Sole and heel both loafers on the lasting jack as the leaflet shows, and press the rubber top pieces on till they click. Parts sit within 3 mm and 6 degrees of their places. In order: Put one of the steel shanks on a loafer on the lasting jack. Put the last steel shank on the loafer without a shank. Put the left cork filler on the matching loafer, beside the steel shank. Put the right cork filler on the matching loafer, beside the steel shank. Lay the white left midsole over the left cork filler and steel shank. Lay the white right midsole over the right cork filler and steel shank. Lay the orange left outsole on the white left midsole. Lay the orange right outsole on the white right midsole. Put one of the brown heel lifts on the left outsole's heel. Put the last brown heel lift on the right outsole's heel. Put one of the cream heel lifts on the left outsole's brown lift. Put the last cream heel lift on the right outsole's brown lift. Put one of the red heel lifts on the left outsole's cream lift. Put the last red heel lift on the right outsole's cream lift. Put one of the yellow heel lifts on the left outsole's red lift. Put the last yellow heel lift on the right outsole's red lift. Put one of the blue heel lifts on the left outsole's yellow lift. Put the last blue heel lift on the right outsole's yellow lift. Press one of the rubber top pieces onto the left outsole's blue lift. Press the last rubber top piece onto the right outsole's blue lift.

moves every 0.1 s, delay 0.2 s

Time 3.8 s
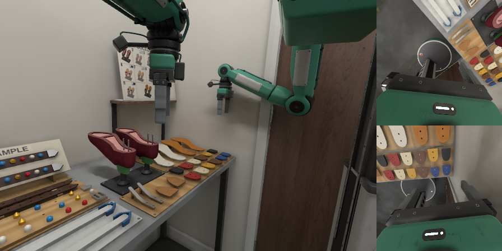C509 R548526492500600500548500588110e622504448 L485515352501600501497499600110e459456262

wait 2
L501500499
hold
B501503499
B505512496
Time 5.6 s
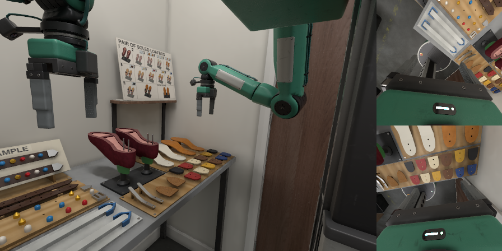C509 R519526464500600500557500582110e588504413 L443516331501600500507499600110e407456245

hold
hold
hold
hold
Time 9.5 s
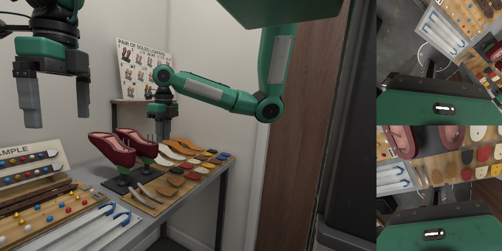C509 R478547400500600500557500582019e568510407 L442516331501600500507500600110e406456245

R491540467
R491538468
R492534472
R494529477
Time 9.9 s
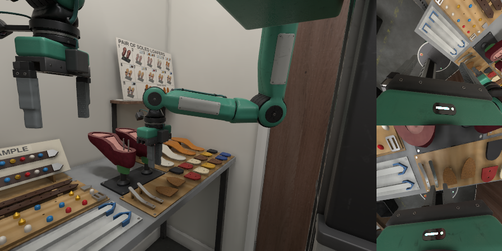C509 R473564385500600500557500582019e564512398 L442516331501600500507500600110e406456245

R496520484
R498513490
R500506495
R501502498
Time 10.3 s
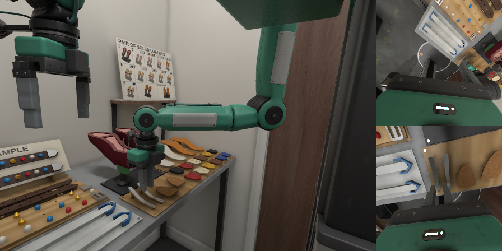C509 R470574377500600500557500582019e561512393 L442516331501600500507500600110e406456245

hold
hold
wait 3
R500513501500499500500
R499524502500498500500
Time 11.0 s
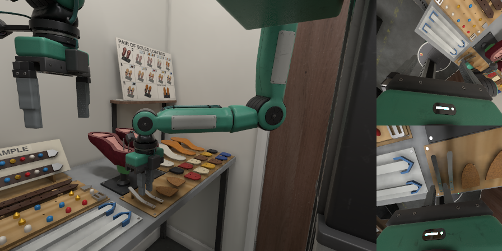C509 R469576375500600500557500582019e560512392 L442516331501600500507500600110e406456245

R499523501
R500517500
R501510500
hold
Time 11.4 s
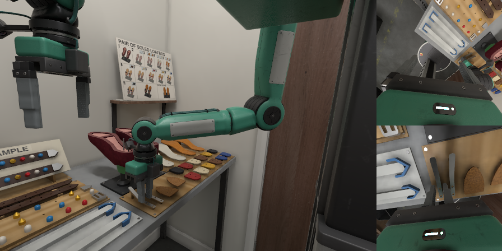C509 R469584376500600500555500583019e559512392 L442516331501600500507500600110e406456245

hold
R501500500500500501480
hold
hold
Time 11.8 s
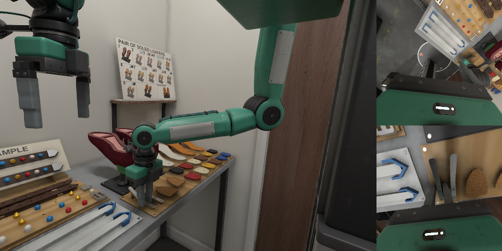C509 R469586376499600500555501583011e559513392 L442516331501600500507500600110e406456245

hold
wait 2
R501485500
R501469500e504499506
R502458500e503499507
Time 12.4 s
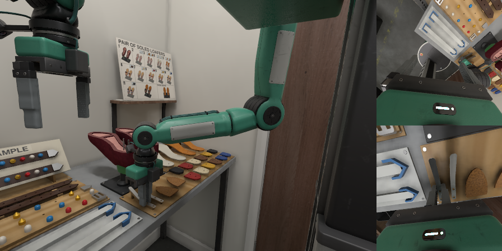C509 R469583376499600500555501583011e560513392 L442516331501600500507500600110e406456245

R502452500
R502449499
R501449499
R500450501
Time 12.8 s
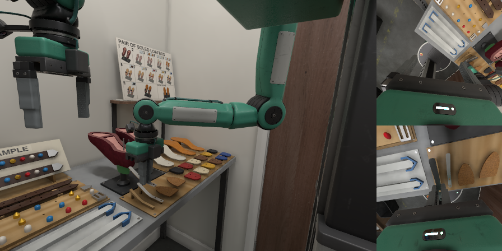C509 R469562376499600500555501583011e561512394 L442516331501600500507500600110e406456245

R498450504
R490457512
R481467520
R473483529
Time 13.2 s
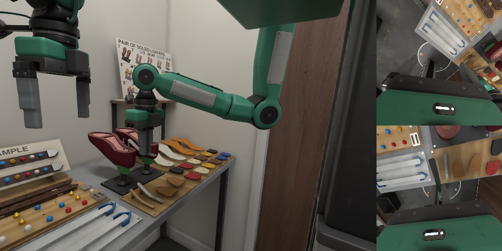C509 R467541379499600500555501583011e556512396 L442516331501600500507500600110e406456245

R468496536e470493520
R466502537e471492521
R466504537
R470505532
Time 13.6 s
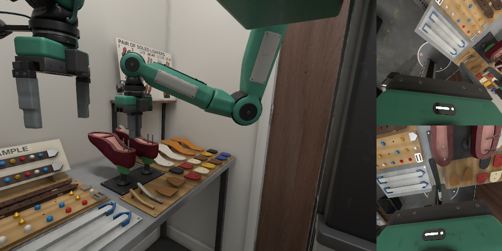C509 R454537394500600500555500583011e542509403 L442516331501600500507500600110e406456245

R475504527
R483503519
R490501512
R496501506
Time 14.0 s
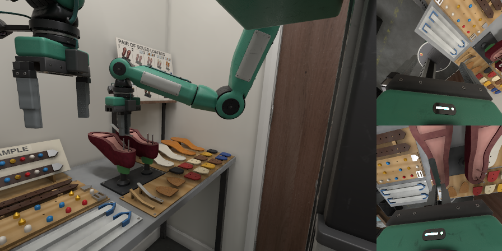C509 R443539406500600500555500583011e533506409 L442516331501600500507500600110e406456245

hold
hold
hold
hold
hold
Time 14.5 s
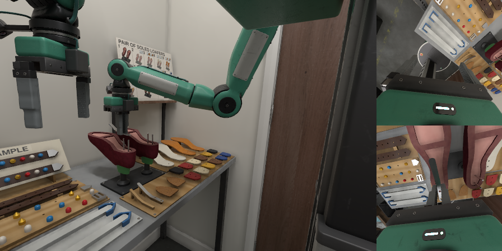C509 R441539408499600500555500583011e532505410 L442516331501600500507500600110e406456245

hold
R501505500
R501509500
R501510500
R500508500
R500507500
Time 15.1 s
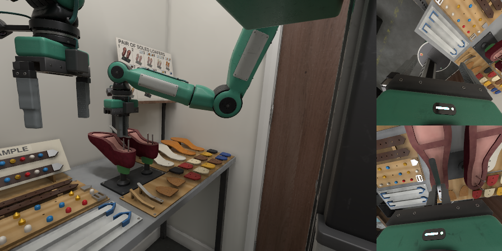C509 R441542408499600500555500583011e533506409 L442516331501600500507500600110e406456245

R501506500
R502505500
hold
hold
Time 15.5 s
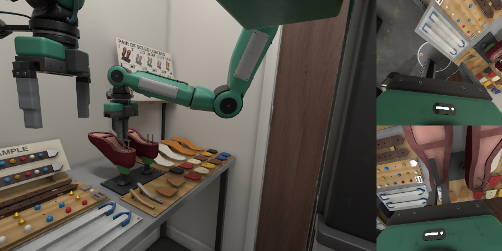C509 R441545408499600500555500583011e533506409 L442516331501600500507500600110e406456245

hold
R501508499
R501516499
R502519500
R502518500499501500510
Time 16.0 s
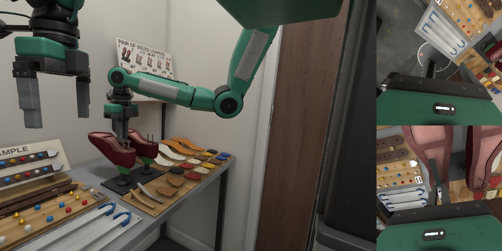C509 R441547408499600500555500583011e533506409 L442516331501600500507500600110e406456245

R502511500
R501504500500500500500
hold
hold
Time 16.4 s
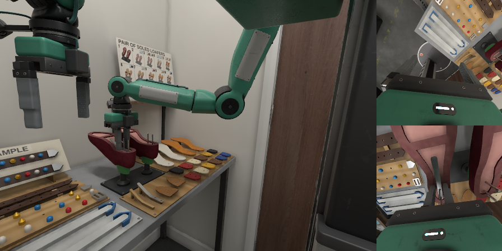C509 R441553408499600499556501583021e534506408 L442515331501600500507500600110e406456245

hold
R501487500
R502472499
R508464495
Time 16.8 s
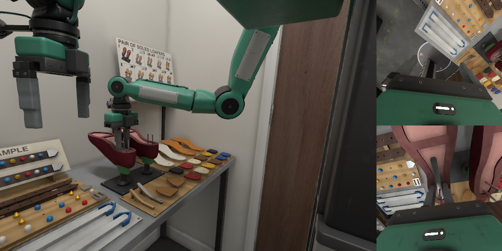C509 R441552408500600499556501583021e534506408 L442516331501600500507500600110e406456245

R516464490
R527474482
R536488475
R541500472
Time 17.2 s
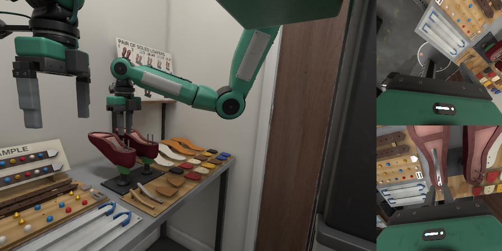C509 R448536403499600500556501583021e537507407 L442516331501600500507500600110e406456245

R541508473
R537521476e536506492
R530532480
R522542485
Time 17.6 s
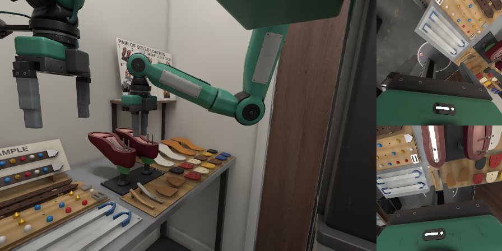C509 R464539391499600500556501583021e553511402 L442515331501600500507500600110e406456245

R515546490
R511549493
R510548494
R509542494
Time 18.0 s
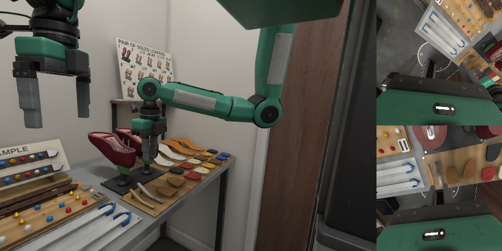C509 R471559386500600499556501583021e563512399 L442516331501600500507500600110e406456245

R508535495
R506524496
R504514498
R502507499
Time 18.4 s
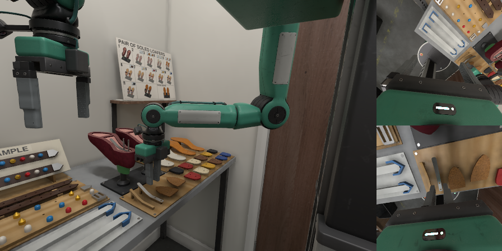C509 R474574384500600499556501583021e566512397 L442516331501600500507500600110e406456245

R501503500
hold
hold
hold
hold
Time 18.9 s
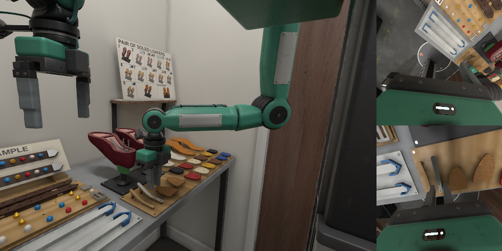C509 R474576383499600499556501583021e566512396 L442516331501600500507500600110e406456245

hold
R500513500
R500525500
R500524500
R500517500
R500510500
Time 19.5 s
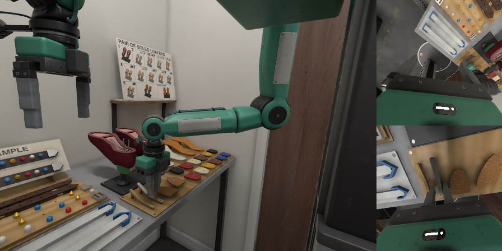C509 R474584384500600499556501583021e565512396 L442516331501600500507500600110e406456245

hold
hold
R501500499500500500479
hold
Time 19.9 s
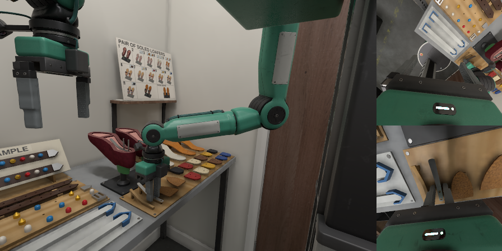C509 R474586384500600499556501583021e564512395 L442516331501600500507500600110e406456245

hold
hold
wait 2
R501486500
R501470500e505499507
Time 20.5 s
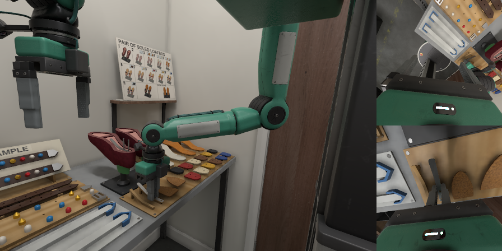C509 R474586383500600499556501583011e564512395 L442516331501600500507500600110e406456245

R502458500
R501453500
R501450499
R501449499
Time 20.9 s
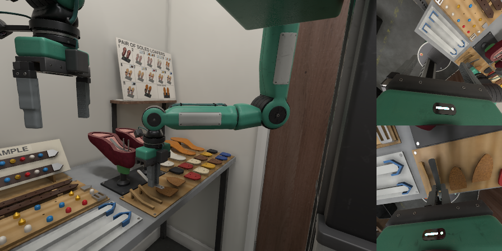C509 R474569384499600499556501583011e566512397 L442516331501600500507500600110e406457245

R501450501
R500452504
R496457513
R492465524
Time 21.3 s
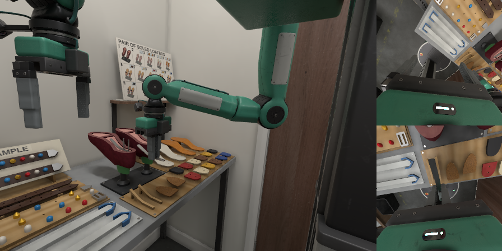C509 R474546384499600499556501583011e564512399 L442516331501600500507500600110e406457245

R488480536
R485493545
R484501548
R484504547
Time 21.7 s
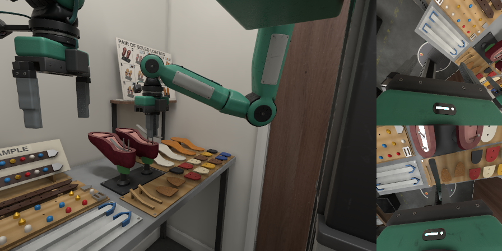C509 R469537399500600499556501583011e557510406 L442516331501600500507500600110e406457245

R484505547
R484504547
R486504542
R488503534
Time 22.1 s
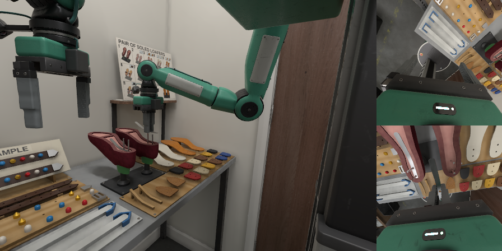C509 R462538421500600499556501583011e552507417 L442515331501600500507500600110e406457245

R492502524
R496502514
R499501507
hold
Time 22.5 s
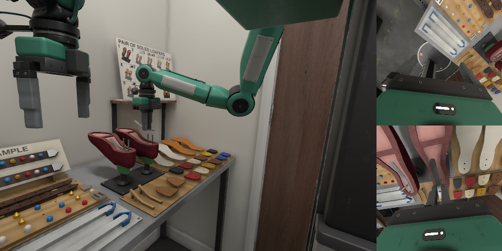C509 R458540432500600499555501583011e548505422 L442516331501600500507500600110e406457245

hold
hold
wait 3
R500505500
R500509500
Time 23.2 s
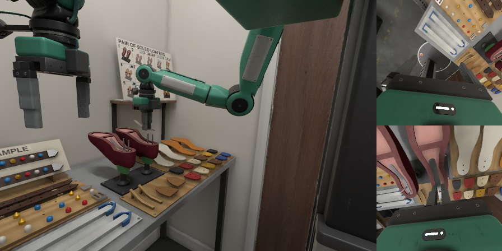C509 R458540433500600500556500583011e548504422 L442516331501600500507500600110e406457245

R500509499
R501508499
R501507500
R501506500
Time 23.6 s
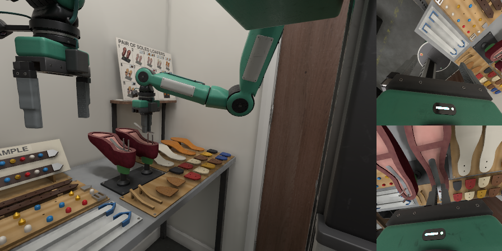C509 R458543432500600500556500583011e548505421 L442516331501600500507500600110e406457245

hold
hold
hold
R501509500
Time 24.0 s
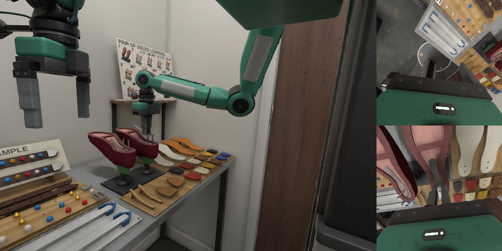C509 R458545433500600500556500583011e549505421 L442516331501600500507500600110e406457245

R501517500
R501519500
R501518500500500500510
R501511500
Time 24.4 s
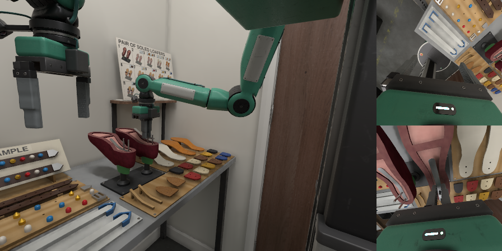C509 R458549433500600499556501583011e549505421 L442516331501600500507500600110e406457245

hold
R501501499
hold
hold
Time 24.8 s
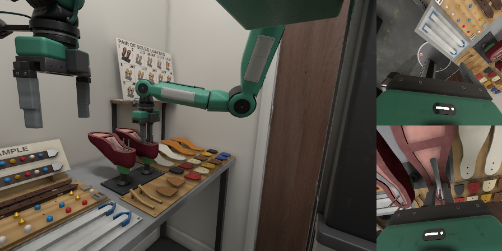C509 R458553433500600500556500583021e549505420 L442516331501600500507500600110e406457245

R501486500
R502470499500500500504e499496508
R507462492
R514464483500499500516
R523476472500498500500
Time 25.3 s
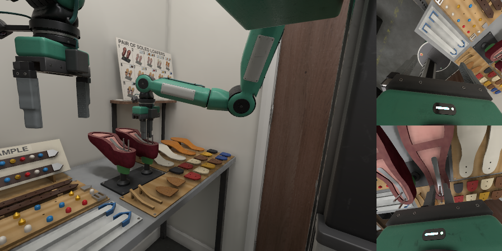C509 R458544432500600500556500583025e549505422 L442515331501600500507500600110e406456245

R529490464500498500516
R533500460500498500500
R533507459500497500506
R530519463
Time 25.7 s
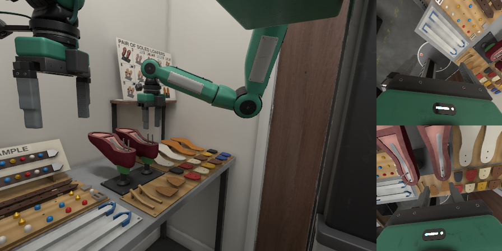C509 R466535421499600500554500584057e556506419 L442516331501600500507500600110e406456245

R526530468499499499500
R521540474499499499500
R517546479500499500500
R514547483500499501500
